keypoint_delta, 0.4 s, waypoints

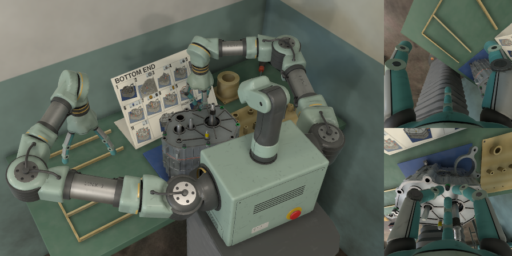R 34 1079 1228, 1 100 0, 98 -1 -17, 20, tips 0 -18 146, 16 9 146, -16 9 146. L -315 983 916, 0 100 1, -24 0 97, 142, tips 0 82 146, 71 -41 147, -71 -41 147. Base. Camera 1295, 0 70 71, 100 0 0

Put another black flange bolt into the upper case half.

R633513549494500501503501499t500500500i500500500m500500500 L500500500t500500500i500500500m500500500 B500500500
